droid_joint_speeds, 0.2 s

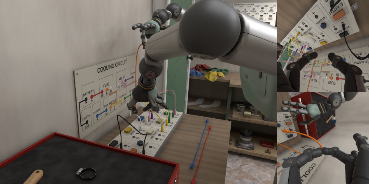R joints 119 75 -91 112 -48 40 88, 528 -203 464, 29 82 -49, 18 46 87, 0, tips 0 -9 129, 23 77 145, 0 5 132, -23 78 145. L joints 109 29 -108 111 -43 5 25, 525 -51 217, 17 -52 -84, 89 44 -9, 24, tips 0 22 145, 23 -102 129, 0 -20 147, -23 -102 130. Torso joints 725. Base. Camera 463 770 544, 8 -95 -29, -100 -9 1

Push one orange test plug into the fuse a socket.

[-0.09, 0.24, 0.10, 0.24, 0.42, 0.03, 0.23, 1.00, 0.000, 0.000, 0.000, 0.000, 0.000, 0.000, 0.000, 0.000, 0.000, 0.000, 0.000, 0.000, -0.16, -0.53, 0.06, -0.24, 0.02, -0.22, 0.23, 0.81, 0.000, 0.000, 0.000, 0.000, 0.000, 0.000, 0.000, 0.000, 0.000, 0.000, 0.000, 0.000, 0.003, 0.000, 0.000, 0.00]
